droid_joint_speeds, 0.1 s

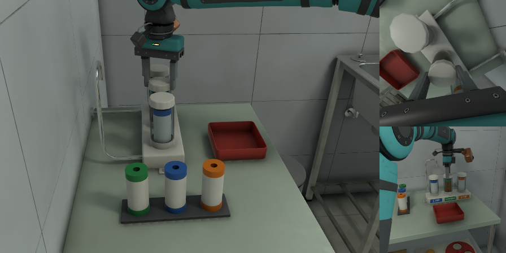R joints -22 22 76 0 82 83, 816 313 161, 0 0 -100, 87 49 0, 57. Camera 157 878 536, 60 -62 -50, -71 -71 3

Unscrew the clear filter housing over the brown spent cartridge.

[0.00, -0.01, 0.01, 0.00, 0.00, -2.06, 0.57]
